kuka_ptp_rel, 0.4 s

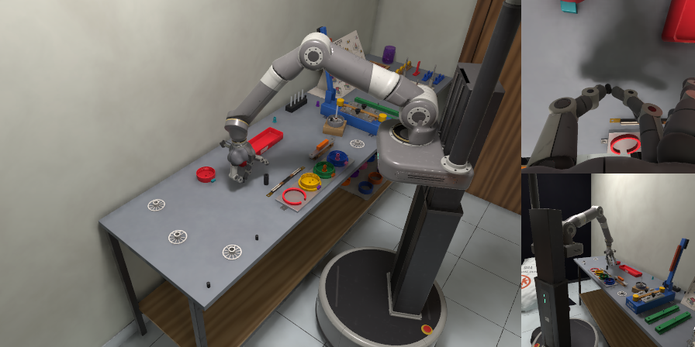R joints 5 60 5 83 -25 46 116, 672 -31 851, -4 -6 -100, -49 -87 7, 8, tips 0 -15 176, 30 123 159, 0 16 178, -30 123 159. Torso joints 876. Base. Camera 355 1282 1949, 14 -77 -62, -98 -18 0

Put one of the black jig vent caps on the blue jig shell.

PTP_REL {A1 4.82, A2 -10.80, A3 0.77, A4 13.81, A5 -0.10, A6 -3.61, A7 -1.13}
GRIP(0.0)
SET_thumb({thumb_x 0.0, thumb_y 1.6, thumb_z -0.4})
SET_index({index_x 0.0, index_y -9.1, index_z 7.2})
SET_middle({middle_x 0.0, middle_y -1.7, middle_z -0.7})
SET_ring({ring_x 0.0, ring_y -8.9, ring_z 6.9})
